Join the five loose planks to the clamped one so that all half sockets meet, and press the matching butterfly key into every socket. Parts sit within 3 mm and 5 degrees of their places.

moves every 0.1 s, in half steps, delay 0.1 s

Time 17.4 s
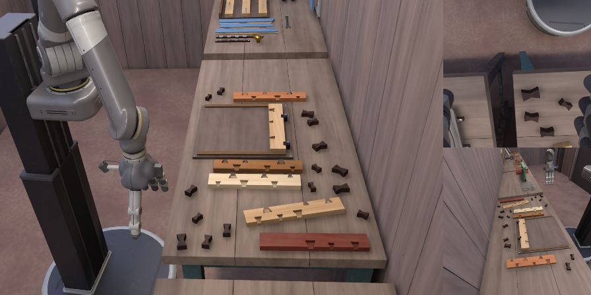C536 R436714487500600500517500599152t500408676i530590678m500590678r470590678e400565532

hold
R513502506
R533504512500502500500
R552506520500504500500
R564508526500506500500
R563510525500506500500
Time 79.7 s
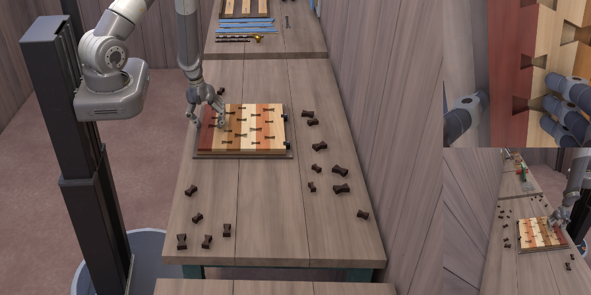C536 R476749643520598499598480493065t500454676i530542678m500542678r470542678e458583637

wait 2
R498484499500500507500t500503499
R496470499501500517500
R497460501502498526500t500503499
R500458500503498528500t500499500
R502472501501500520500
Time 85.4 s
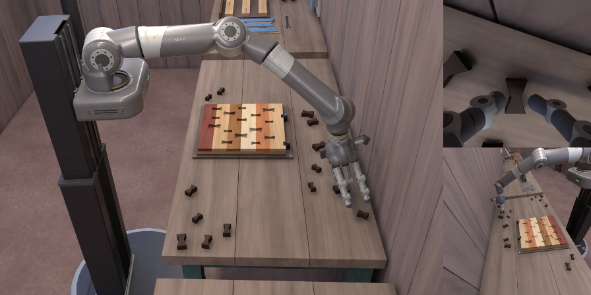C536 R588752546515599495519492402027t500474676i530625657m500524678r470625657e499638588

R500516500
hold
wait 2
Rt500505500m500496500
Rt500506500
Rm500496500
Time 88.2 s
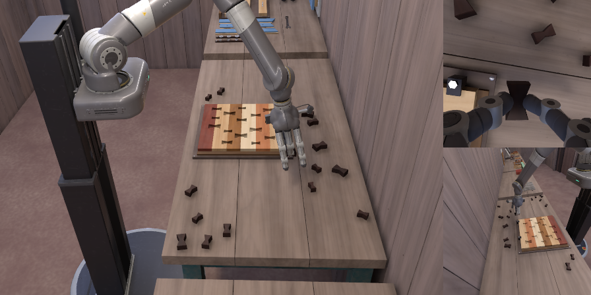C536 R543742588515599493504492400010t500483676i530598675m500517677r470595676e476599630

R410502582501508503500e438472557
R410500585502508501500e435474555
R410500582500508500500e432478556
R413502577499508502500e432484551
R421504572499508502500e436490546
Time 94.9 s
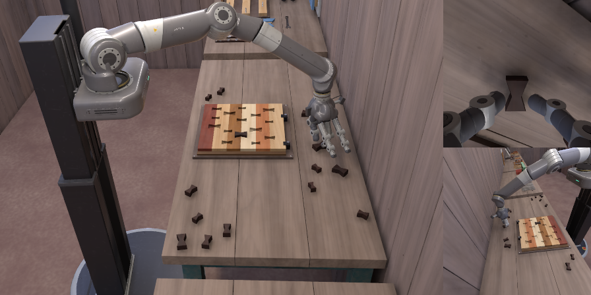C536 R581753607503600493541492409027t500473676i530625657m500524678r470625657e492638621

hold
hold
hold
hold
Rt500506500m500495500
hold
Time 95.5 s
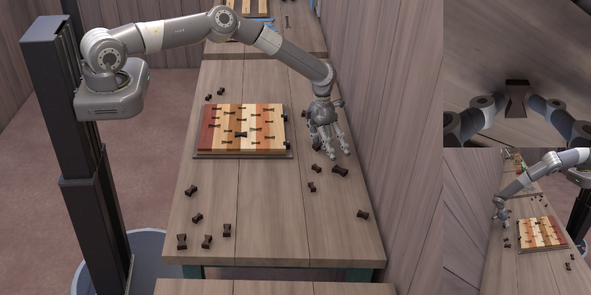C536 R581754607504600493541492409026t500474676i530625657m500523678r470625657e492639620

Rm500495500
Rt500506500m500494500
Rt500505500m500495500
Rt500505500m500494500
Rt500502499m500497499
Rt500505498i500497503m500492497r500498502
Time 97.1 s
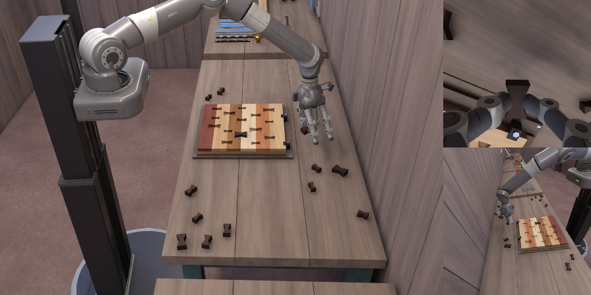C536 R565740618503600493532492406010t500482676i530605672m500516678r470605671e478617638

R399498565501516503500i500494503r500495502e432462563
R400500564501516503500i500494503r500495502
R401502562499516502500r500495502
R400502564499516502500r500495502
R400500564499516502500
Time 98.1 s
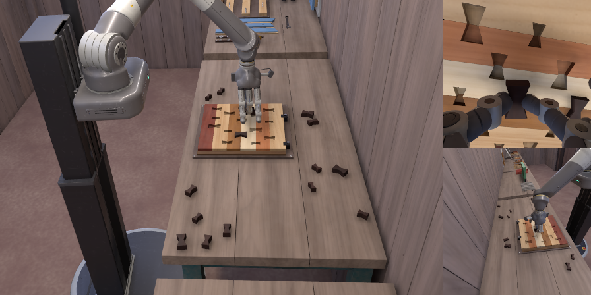C536 R511739654501600493501493400010t500482676i530595676m500516678r470595676e436602665

R427516545499510502500
R453522531500508500500
R476520515
R491510506
R498502499501500503500
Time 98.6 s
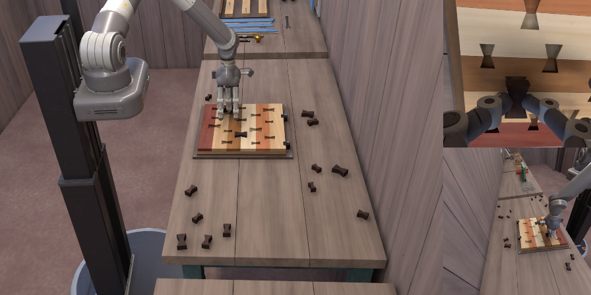C536 R497744663500600492493492401010t500482676i530595676m500516678r470595676e427605669

hold
R501500498
R500504500
R501508498
R501510498
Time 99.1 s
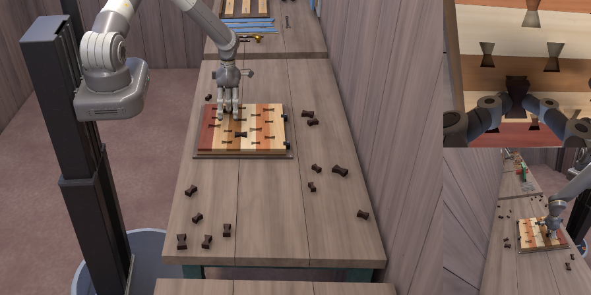C536 R497744663499600492493492401010t500482676i530595676m500516678r470595676e428605669

R501510498
R500508500
R500508500
R500506500
hold
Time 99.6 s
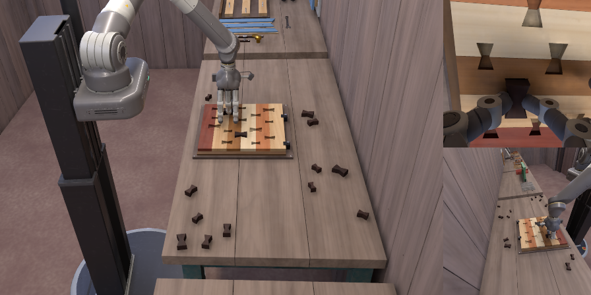C536 R497747663499600492494492401010t500482676i530595676m500515678r470595676e429607669

hold
hold
hold
Rt500506498m500491497
Rt500501499m500498499
Rt500499500m500501500
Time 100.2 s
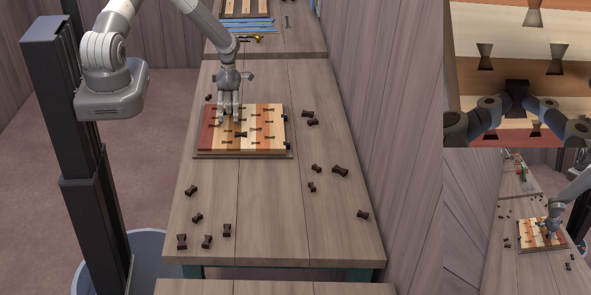C536 R497747663499600492493492401010t500482676i530595676m500516678r470595676e429607669

Rt500497500m500502500
Rt500496500m500503500
Rt500494500i500504498m500505499r500504498
Rt500494500i500516491m500505500r500515492
Rt500494500i500522487r500517491
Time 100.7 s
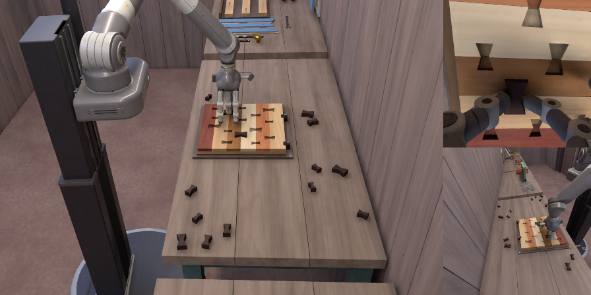C536 R497747663499600492493492401019t500478676i530597675m500520678r470596675e429607669

Rt500495500i500521486r500520487
Ri500515489r500517488
R500498500t500497501i500509493
R501490498r500507494
R500482493t500501501i500502498r500503497
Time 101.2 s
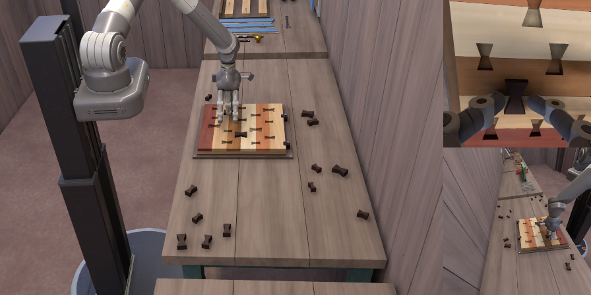C536 R497747663499600492493492401027t500472676i530623658m500523678r470622659e429606669

R498478484t500502500
R498480477t500503500i500501499
R499492473i500504497
R499502476r500501500
R500508486i500502498
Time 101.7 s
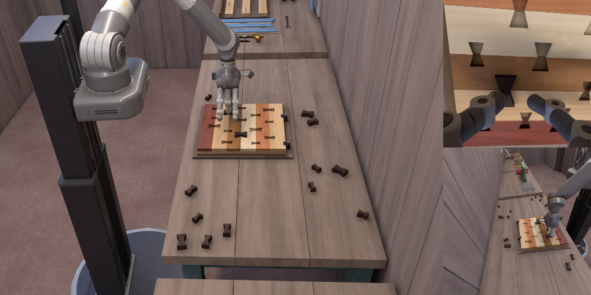C536 R496743658499600492494492401025t500474676i530624658m500523678r470624657e429602667

R501510496
R498512499
R500508500
hold
hold
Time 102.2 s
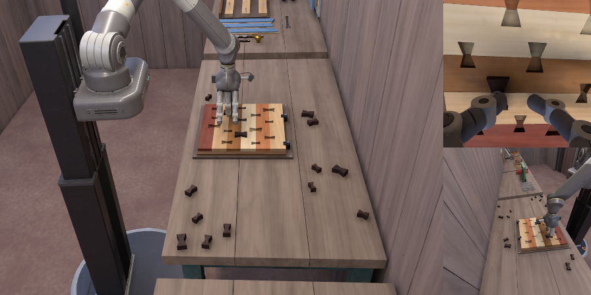C536 R496745657499600493493493400024t500475676i530625657m500523678r470625657e430603667

R493498514498488499500t500501500m500498500
R482492534498474499500t500504499i500496503m500493498r500498502
R469492561500458500500t500505498i500493506m500491497r500493506
R460498582500442500500t500501500i500501499m500501500r500500499
R455502593500432500500m500504501r500502498e455500511
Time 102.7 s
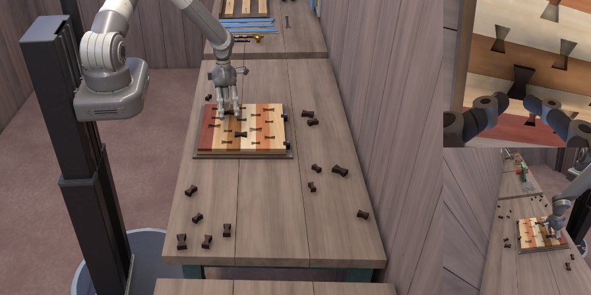C536 R491744669502600492525492403014t500479675i530621660m500516676r470620661e424601668

R452502598500430500500t500498501e457502510
R452502598500430500500
R454504594500432500500
R456506591500434500500
R459508583502440501500
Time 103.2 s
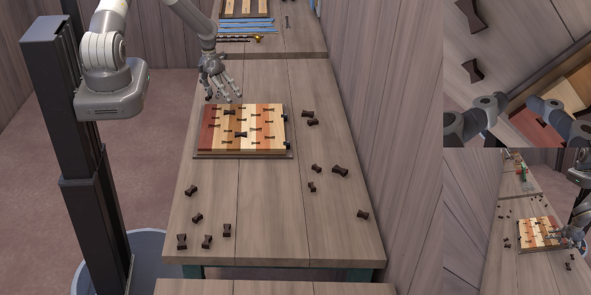C536 R478745696506600494579491439021t500477676i530625657m500521678r470625656e415602670

R469514566502454501500
R481516543503468499500
R491510521503484499500
hold
hold
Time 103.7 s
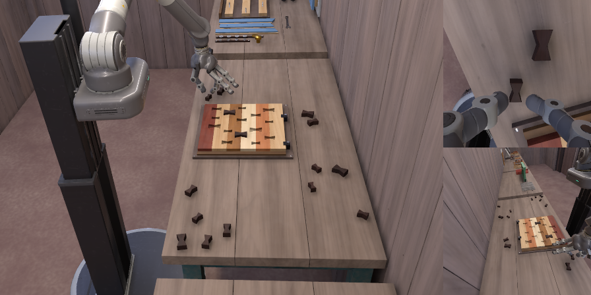C536 R473748707507600497592492462021t500477676i530625657m500521678r470625657e414605671

hold
R501516498500500500500
R501530498500498500500
R501532498
R500524500
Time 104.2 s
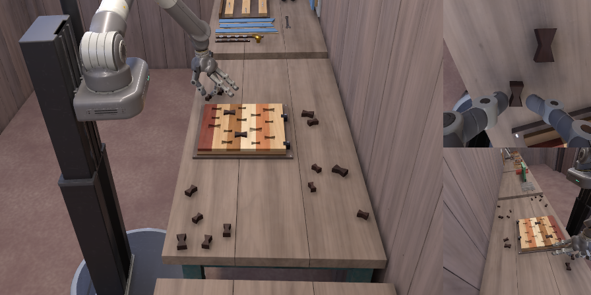C536 R474753707507600497592492463021t500477676i530625657m500521678r470625657e416608672

R500514500
hold
R501500498
hold
hold
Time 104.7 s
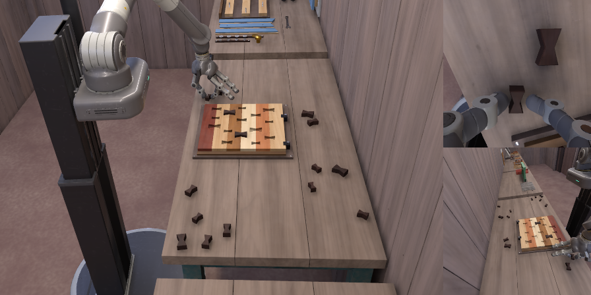C536 R474754706507600497592492463021t500477676i530625657m500521678r470625657e416609673

hold
Rt500505500m500496500
hold
Rm500496500
Rt500505500m500496500
Rt500504500m500496500
Rt500504500m500496500
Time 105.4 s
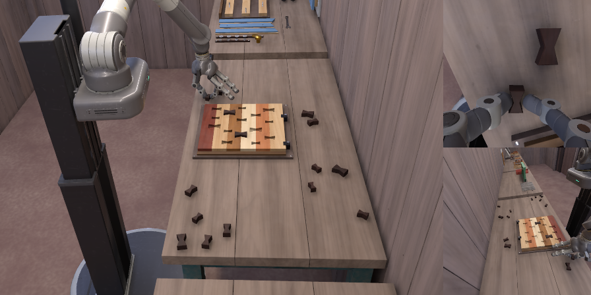C536 R474754706507600497592492463010t500483676i530625657m500516678r470625657e416609673

Rt500505500m500496500
Rt500502499i500499501m500497499r500499501
Rt500504498i500495504m500493497r500495504
R500500500t500507496i500493506m500487494r500493506
R502486497500502500500i500493506r500493506
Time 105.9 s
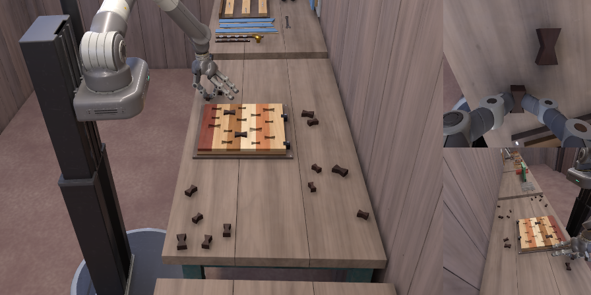C536 R474754706507600497592492463005t500485675i530621660m500514678r470621660e416609673

R508460491500508500500t500508497i500492506r500492506
R525446476500524500500i500492506r500492506
R549448455500548500500i500492506r500492506
R567464439499566502500i500492505r500492505e515494496
R575482434499572502500i500492505r500492505
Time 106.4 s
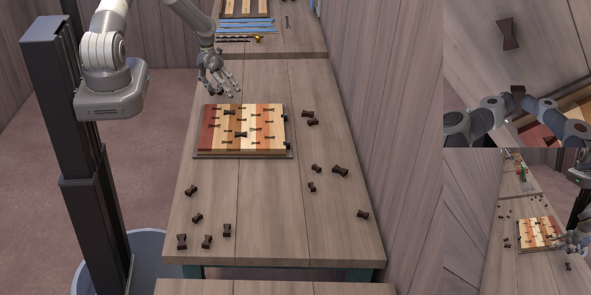C536 R484743697506600495575492434005t500486675i530610668m500514677r470610668e417603670

R576496433499572502500i500492505r500492505
R576500433500572500500i500492505r500492505
R574502432498572499500i500493504r500493504
R570502434498568499500
R561504444500556500500
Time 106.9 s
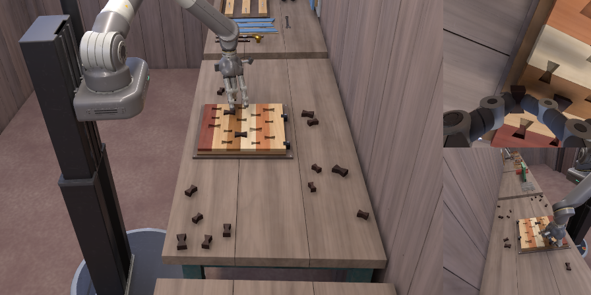C536 R504743678501600492515492402005t500486675i530599675m500514677r470599675e429609670

R545508460500542500500
R527508474498526499500
R511502491
R500500500501502498500
Ri500498500r500499500
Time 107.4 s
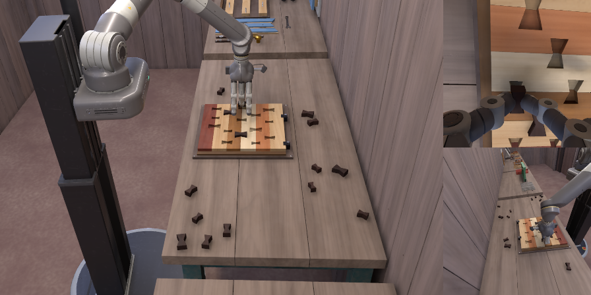C536 R510744672500600492493492401005t500486675i530598675m500514677r470599675e434613669

hold
R500502500
R502508501i500498501r500497501
R502512501
R500512500
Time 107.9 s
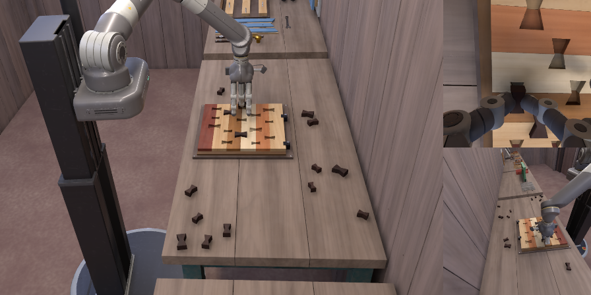C536 R510746673500600492493492401005t500486675i530595676m500514677r470596676e435614670

R500510500
R500508500
R501506498
hold
hold
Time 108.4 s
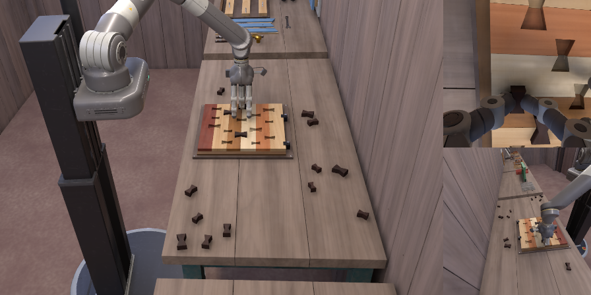C536 R510747673500600492493492401005t500486675i530594676m500514677r470595676e435615670

Rt500505498m500491497
Rt500502499m500497499
Rt500499500m500501500
Rt500498500m500502500
Rt500496500m500503500
Rt500495500m500503499
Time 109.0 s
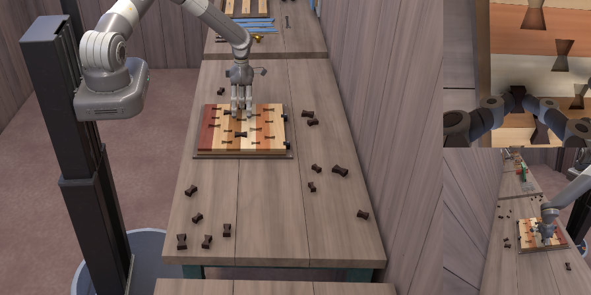C536 R511747673500600492493492401008t500485675i530594676m500516678r470595676e435615670

Rt500495500m500503499
Rt500495501m500501500
R500498500
R498490499t500496501
R499482494i500504498r500504498
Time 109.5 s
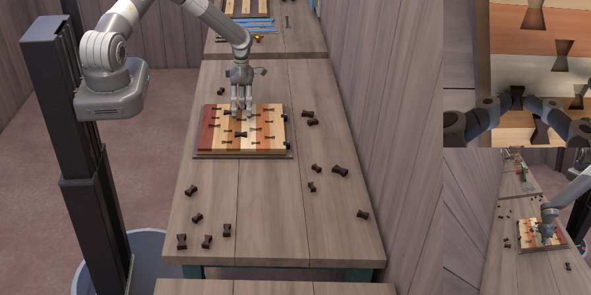C536 R510747673500600492493492401016t500480675i530594676m500519677r470595676e435614670

R499476487i500516491m500501500r500515492e494488498
R499478480i500517491r500517491
R498490474i500516490r500516490
R499500476i500515490r500516489
R501508484i500513490r500513490
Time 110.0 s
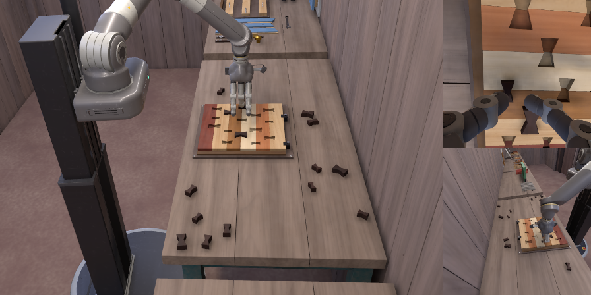C536 R510743668500600492493492401018t500478676i530612667m500519678r470612666e434611669

R501510496m500501500
R498510499i500504496r500503497
R500508500i500504496r500504497
R500506500
Ri500503497
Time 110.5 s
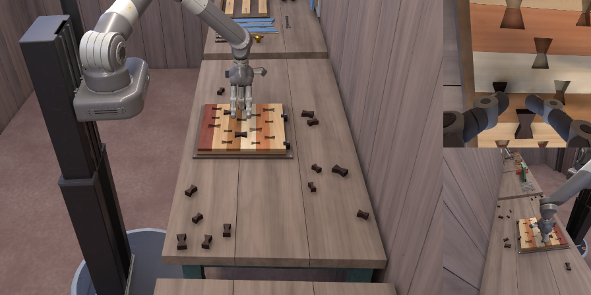C536 R510745667500600492493492401019t500478675i530621661m500520678r470623659e435612669

Rr500501499
hold
R499502502499498502500t500496501i500503497m500502500
R492498516499488502500t500495501i500503497
R484492535500474500500i500503497
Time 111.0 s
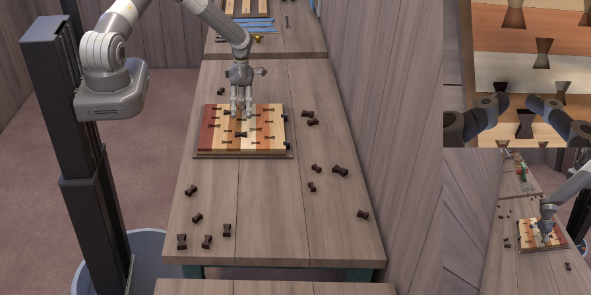C536 R510745668499600492497492400021t500477675i530618663m500522678r470625657e435611669

R470496564498454499500i500503497
R461502584498440499500t500499500i500503497
R458508597500432500500t500501500
R457508601500428500500t500501500i500505496
R455508600500428500500
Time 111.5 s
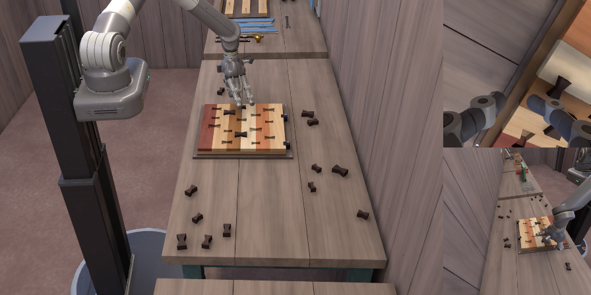C536 R500745691504600493551492415024t500475676i530616664m500522678r470624657e427611671

R454508599502428501500
R458508597502430501500i500505496e482516509
R462506590503436499500i500504496
R467506572501450498500
R477504549500464500500i500504496
